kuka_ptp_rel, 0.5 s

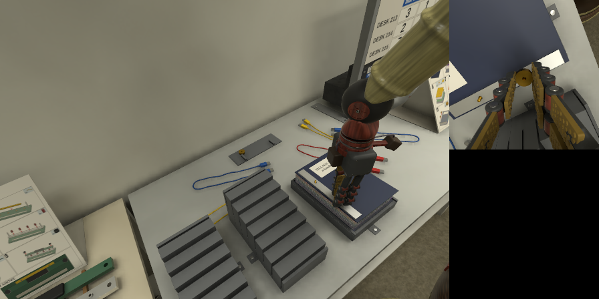R joints -13 -3 51 102 1 29 -47, 442 97 105, -1 1 -100, -85 53 1, 22. Torso joints 255. Base. Camera 271 499 630, 67 -36 -65, -58 -80 -15

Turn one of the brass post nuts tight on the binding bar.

PTP_REL {A1 -0.28, A2 0.22, A3 -0.79, A4 0.84, A5 -0.65, A6 -0.55, A7 65.15}
GRIP(0.3)
